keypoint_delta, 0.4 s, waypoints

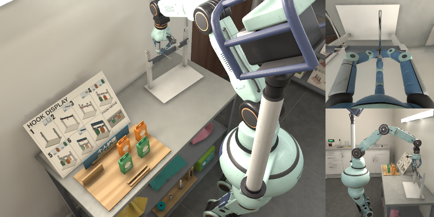R -40 1017 1231, -2 100 5, -98 -2 -19, 14, tips 0 -14 144, 11 5 144, -16 9 146. Base. Camera 1264, -2 77 64, 100 3 0

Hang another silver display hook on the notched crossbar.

R500503501486501499513501504t500503499i495499498m510495496
